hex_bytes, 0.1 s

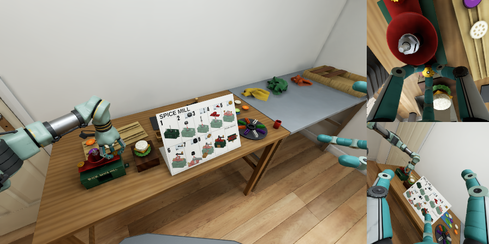R 314 205 228, -86 7 50, 50 -9 86, 142, tips 0 -82 147, 71 41 147, -71 41 147. L -312 550 452, -3 100 -2, -60 0 80, 20, tips 0 17 145, 13 -8 146, -19 -8 146. Base. Camera 667, 0 63 77, 100 0 0

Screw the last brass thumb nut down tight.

8008008008008008000008008008008008008008008008008007FE7FB7EF7F2774D6480080C8038137FB8037E97F7802800800800
